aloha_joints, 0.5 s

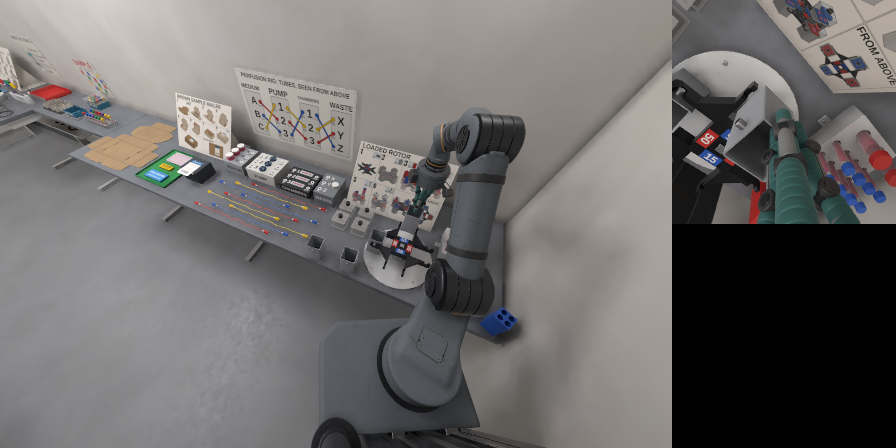R joints 37 -26 36 92 -16 61 -90, 580 -174 983, 0 1 -100, 88 -47 0, 8. Torso joints 806. Base. Camera 15 165 1632, 61 -3 -79, -5 -100 0
[0.652, -0.450, 0.632, 1.602, -0.279, 1.064, -1.575, 0.06, 0.806, 0.000, 0.000, 0.000]

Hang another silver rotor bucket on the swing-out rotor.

[0.665, -0.463, 0.756, 1.653, -0.209, 0.857, -1.525, 0.00, 0.806, 0.000, 0.000, 0.000]
